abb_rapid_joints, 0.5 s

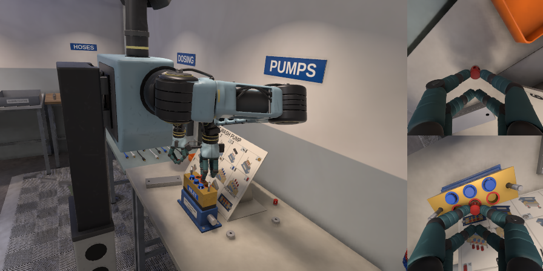R joints 88 18 -112 119 -103 71 -146, 302 -10 967, 0 0 -100, 34 94 0, 12, tips 19 -14 130, 19 14 131, -19 7 128, -19 -5 128. L joints 60 78 -101 111 -113 56 1, 345 360 858, 0 0 -100, 77 -64 0, 13, tips 19 14 130, 19 -14 131, -19 -7 128, -19 7 128. Torso joints 802. Base. Camera -144 -723 1410, 48 82 -32, 87 -49 5
T_ROB_R: MoveAbsJ [88.3,18.2,-111.8,119.2,-103.1,71.4,-146.5], vmax, fine, tool0;
T_ROB_R: g_MoveTo 12.1;
T_ROB_R: Set_thumb [19.0,-14.2,130.4];
T_ROB_R: Set_index [18.6,14.2,130.7];
T_ROB_R: Set_middle [-18.6,6.8,127.6];
T_ROB_R: Set_ring [-18.6,-5.5,127.5];
T_ROB_L: MoveAbsJ [59.7,77.8,-100.6,110.6,-113.4,55.8,0.8], vmax, fine, tool0;
T_ROB_L: g_MoveTo 12.7;
T_ROB_L: Set_thumb [18.7,14.5,130.4];
T_ROB_L: Set_index [18.6,-14.5,131.0];
T_ROB_L: Set_middle [-18.6,-6.6,127.7];
T_ROB_L: Set_ring [-18.6,6.6,127.6];
Set_torso [802.3];
Set_base [0.0,0.0,0.0];

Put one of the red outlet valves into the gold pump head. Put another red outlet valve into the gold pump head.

T_ROB_R: MoveAbsJ [87.9,18.1,-112.2,118.7,-103.5,71.1,-146.7], vmax, fine, tool0;
T_ROB_R: g_MoveTo 0.0;
T_ROB_R: Set_thumb [18.0,15.8,112.4];
T_ROB_R: Set_index [18.6,-29.0,96.7];
T_ROB_R: Set_middle [-18.6,-26.2,101.6];
T_ROB_R: Set_ring [-18.6,27.5,101.1];
T_ROB_L: MoveAbsJ [59.7,77.7,-100.6,110.6,-113.4,55.8,0.8], vmax, fine, tool0;
T_ROB_L: g_MoveTo 0.0;
T_ROB_L: Set_thumb [18.7,7.4,128.1];
T_ROB_L: Set_index [17.6,-1.5,126.0];
T_ROB_L: Set_middle [-18.6,-3.5,126.2];
T_ROB_L: Set_ring [-18.6,4.6,126.7];
Set_base [-0.1,0.1,0.0];
